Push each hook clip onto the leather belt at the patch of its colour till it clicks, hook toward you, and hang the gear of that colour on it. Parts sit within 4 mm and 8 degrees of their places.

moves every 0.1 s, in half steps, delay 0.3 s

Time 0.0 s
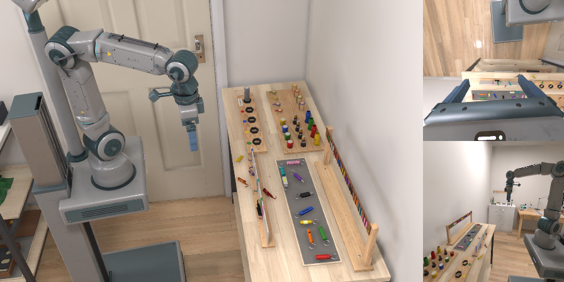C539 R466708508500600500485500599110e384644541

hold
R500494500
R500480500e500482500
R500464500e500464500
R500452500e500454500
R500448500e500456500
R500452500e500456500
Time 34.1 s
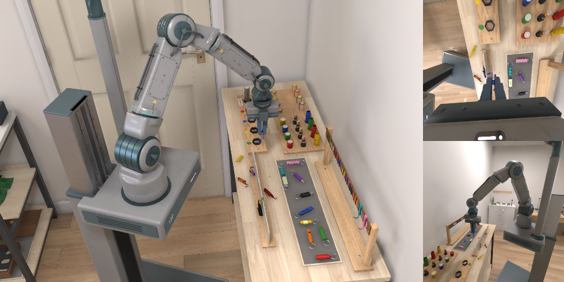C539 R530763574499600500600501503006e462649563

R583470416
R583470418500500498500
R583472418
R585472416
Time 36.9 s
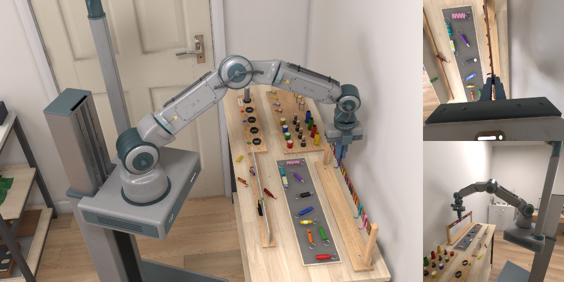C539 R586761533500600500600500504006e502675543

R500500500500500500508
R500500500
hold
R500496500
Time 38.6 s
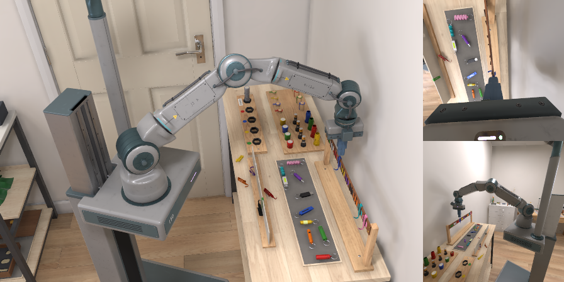C539 R586757533500600500600500504000e501674543

R500522500
R500520500
R498520500
R498524500
R498534500
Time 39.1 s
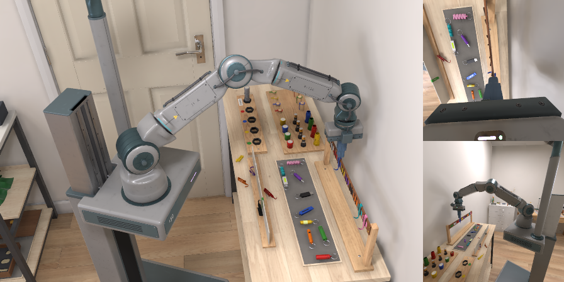C539 R586761533500600500600500504000e502676544

R500540500
R500540498
hold
hold
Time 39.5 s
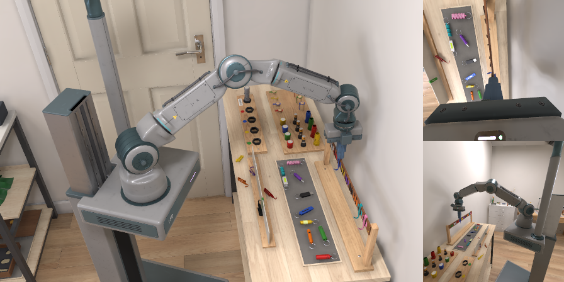C539 R586761533502600500600498504000e502676544

R498512500
R494484501499498504500
R471458508498486504500
R441436519496470501510
R414454539496446503509
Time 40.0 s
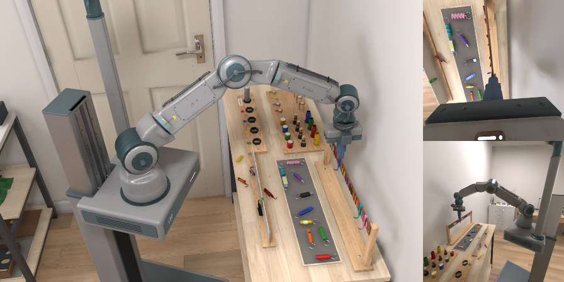C539 R586761533501600500600499504000e501675544

R406484559493424509510
R401500568490412513500
R399500568490410513500
R399504566494410515500e441458523
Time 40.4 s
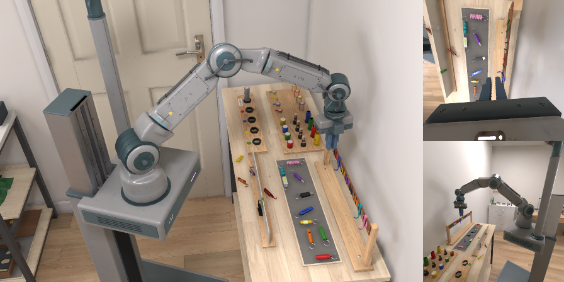C539 R573752539499600497595502531008e489661548

R399512566496412518500
R403526564495414520500
R405536562495416520500
R412550559497422520500
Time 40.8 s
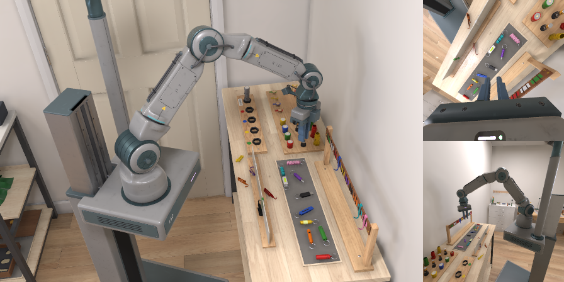C539 R553752553494599489556513582013e477652552

R416562558499426520500
R420572554501430520500
R423576551501434520500
R423576549501436520500
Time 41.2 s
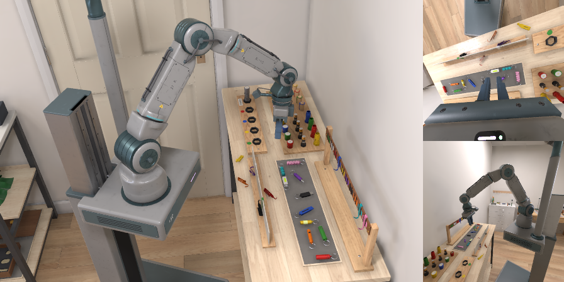C539 R534761566489598481500519598013e473651556

R425576551501436522500
R425578551503436523500
R427576549503438523500
R434566544503446521500e507542541
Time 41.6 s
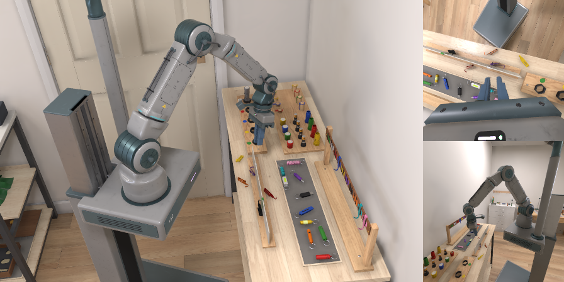C539 R518777577485596476451514586013e474656563

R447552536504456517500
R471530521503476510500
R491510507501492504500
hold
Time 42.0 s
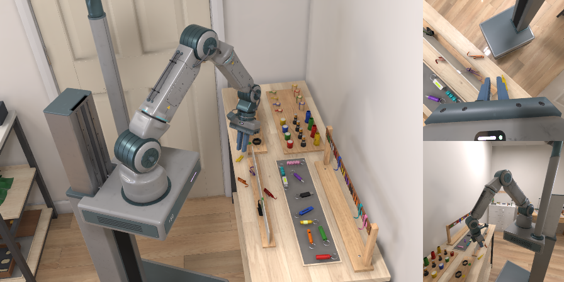C539 R503791587481593470419502559013e476665571

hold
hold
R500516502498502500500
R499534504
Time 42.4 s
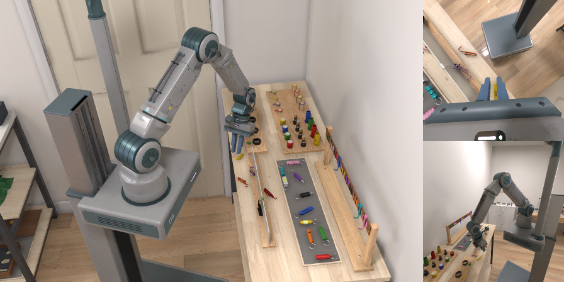C539 R501794588480593470415499553013e476666572

R499538504498502500500
R500530502
R498524498
R496524498
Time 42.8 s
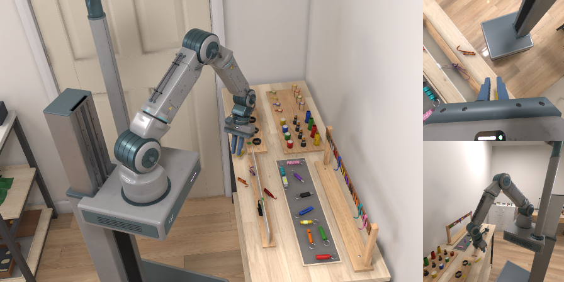C539 R501798589480593469415500553013e478670574

R498514498
hold
hold
R500500500500500500487
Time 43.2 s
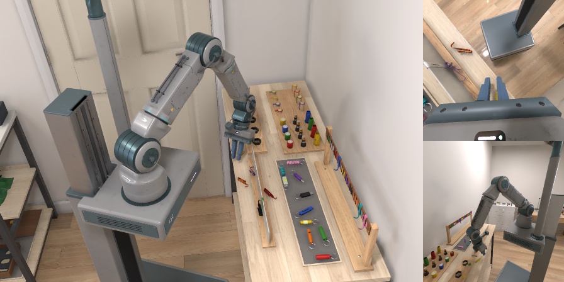C539 R501804589480593469416500554013e479673576

hold
hold
hold
hold
